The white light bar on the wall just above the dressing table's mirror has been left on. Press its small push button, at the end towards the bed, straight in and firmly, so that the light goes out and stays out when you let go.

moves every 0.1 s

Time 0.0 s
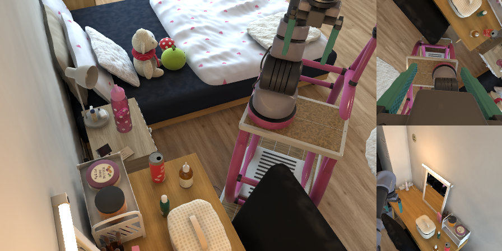C549 R571631416500600500408500540080e593593507

R501499501500500500460
R496502497500499502460
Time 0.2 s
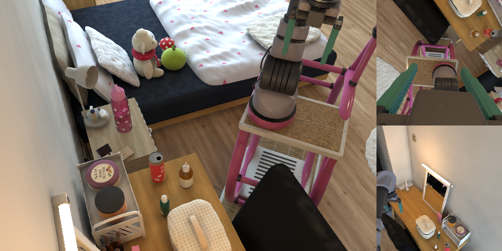C549 R571631416500600500408500539080e593593507

R488506492500499506460
R477512486500498510500
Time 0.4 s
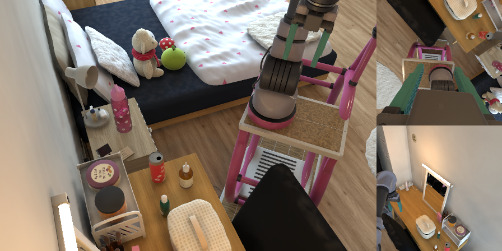C549 R567633414495600500408495538042e593592506

R469516481500497514460
R462519477501497517460
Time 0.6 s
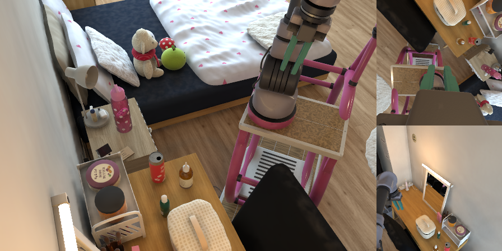C549 R559637409484599500408485536001e592592503

R458520475501497519500
R456520474501496520500
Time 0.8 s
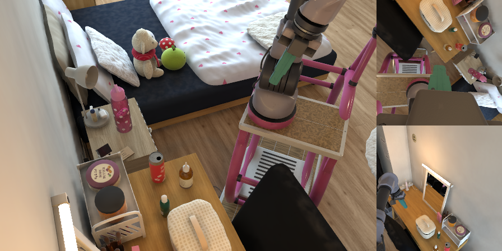C549 R550642404470595501410472534000e591591498

R456519474501495520500
R455519474501494520500
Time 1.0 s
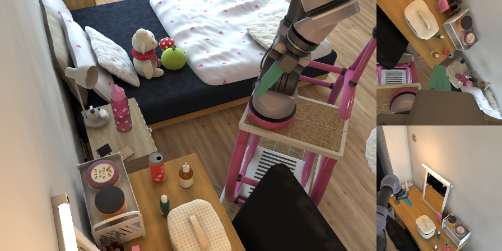C549 R540646398457590500414459530000e590590494

R455519473501494520500
R455517473501494519500
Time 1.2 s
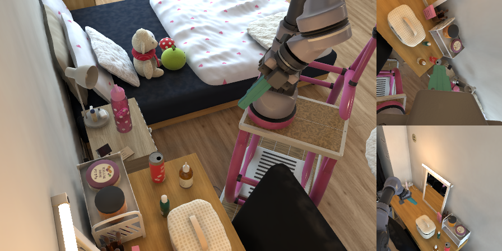C549 R531650392445583499419447526000e588589488

R455517473501494519500
R455516474501493520500
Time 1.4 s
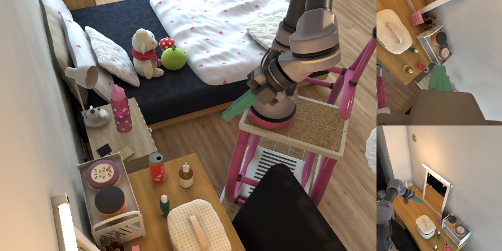C549 R521654386434575498426436522000e586589482

R455515474501493519500
R455514473502492519500
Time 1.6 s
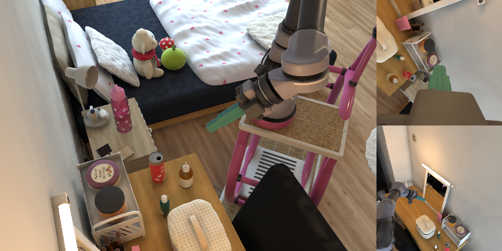C549 R511657380425566495434426517000e583589476

R455514473502492519500
R455513473501492519500
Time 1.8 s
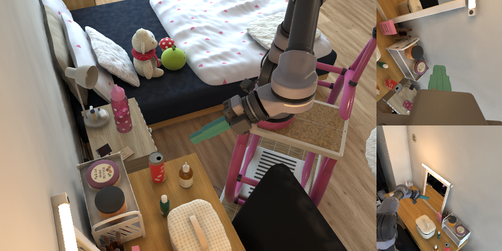C549 R501661374417555491444418512000e579589469

R454511473501491519500
R453510473501491519500
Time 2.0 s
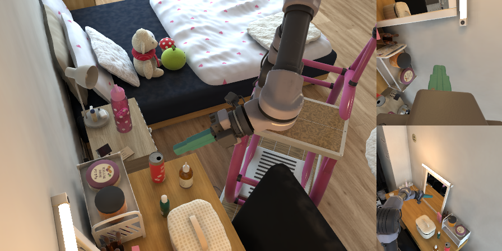C549 R491663368411544486455411508000e575590461

R454509474501490518500
R454508474501490518500
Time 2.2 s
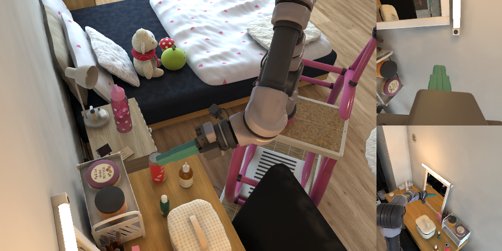C549 R481666362408532480466406504000e570592454

R454506474500490518500
R456504476500491517500
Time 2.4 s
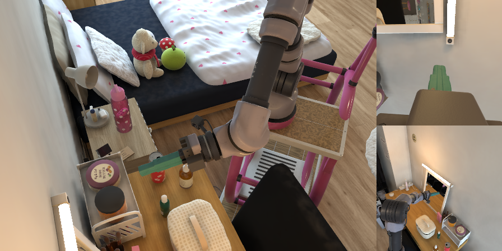C549 R471667357406521474478402502000e565595446

R459502479500491516500
R465499482500492514500
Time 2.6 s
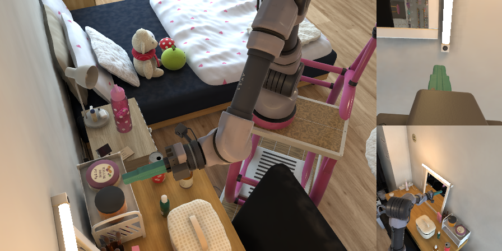C549 R463668352406511468489401500000e560598440

R471498486500493511500
R480497491500495508500
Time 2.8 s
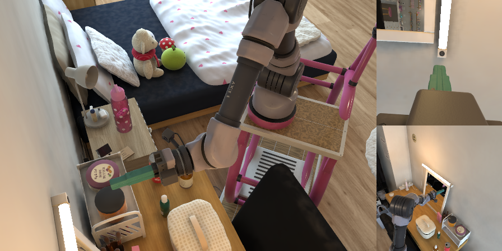C549 R457668349407504464496400500000e556601436

R487497495500497506500
R494497497500498504500
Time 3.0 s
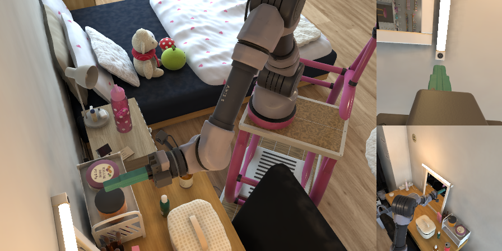C549 R455668348407501462499400500000e554603434

R498498499
hold
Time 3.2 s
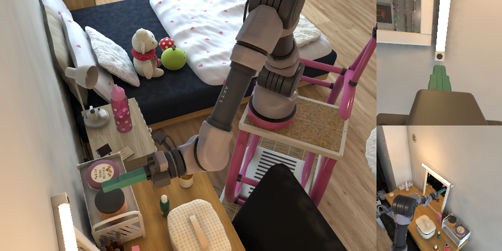C549 R454668348408500461500400500000e553603433

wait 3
R502498501
R503497501
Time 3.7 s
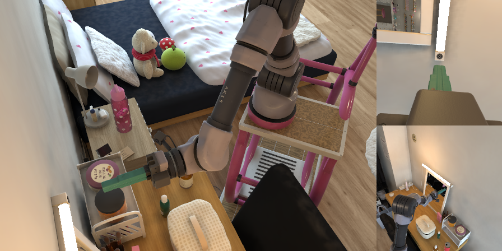C549 R454668348408500462500400500000e553603433

R503497501
hold
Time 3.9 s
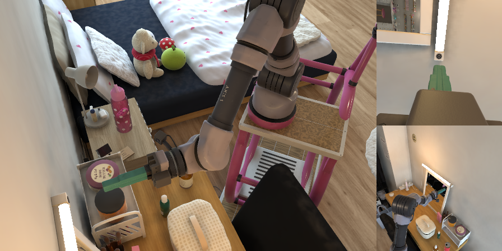C549 R455667348408500462500400500000e553603434

hold
R493498497
R485498493
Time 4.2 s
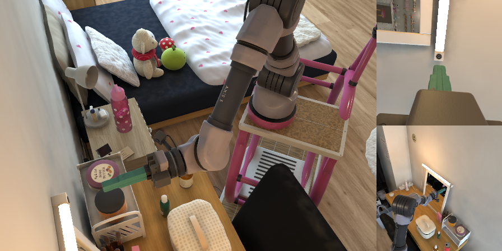C549 R453667347408500461500400500000e553603433

R477499490
R474498489
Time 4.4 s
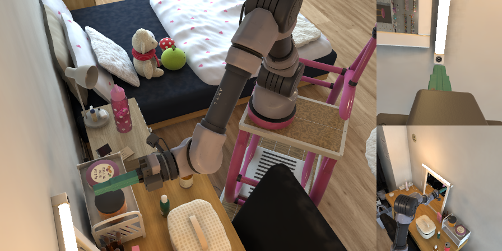C549 R449667345408500462500400500000e550605431

R475499490
R480498491
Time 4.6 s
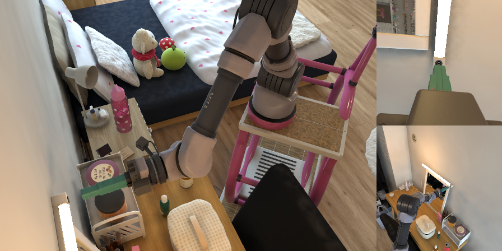C549 R443667343408500462500400500000e547607429

R486498494
R490498496
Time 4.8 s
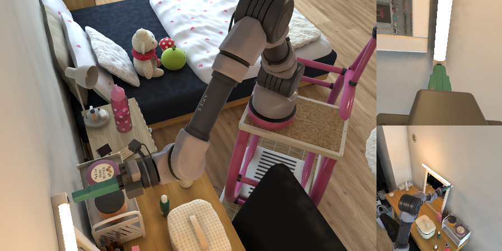C549 R439667341408500462500400500000e545609428

R492498497
R493498497
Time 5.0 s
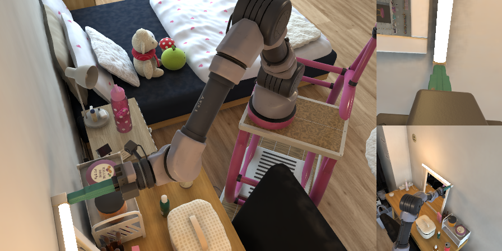C549 R437667340408500462500400500000e544610427

R493498497
R491498496
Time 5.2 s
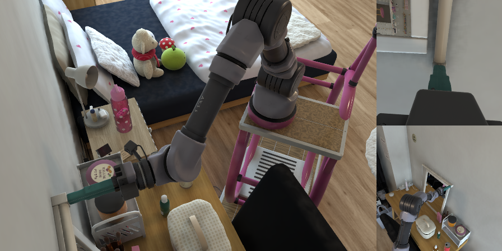C549 R437667340407500462500400500000e544610427

R490498495
hold
